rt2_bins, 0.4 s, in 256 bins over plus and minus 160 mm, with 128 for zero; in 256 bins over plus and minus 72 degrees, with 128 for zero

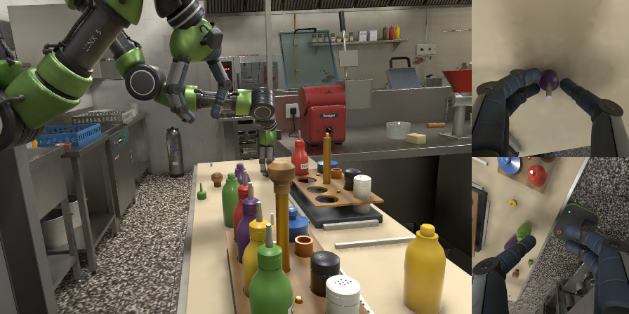R 415 -221 1184, 0 0 -100, -88 -47 0, 38, tips 0 -28 145, 12 27 147, -12 26 146. L 625 238 937, 0 0 -100, 41 91 0, 25, tips 0 21 145, 12 -21 146, -12 -21 146. Base. Camera 415 -814 1238, 9 97 -23, 99 -11 -5

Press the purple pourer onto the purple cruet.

0 128 128 128 128 128 128 179 128 128 128 128 128 128 128 128 128 128 128 128 128 128 128 204 128 128 128 128 128 128 128 135 128 128 128 128
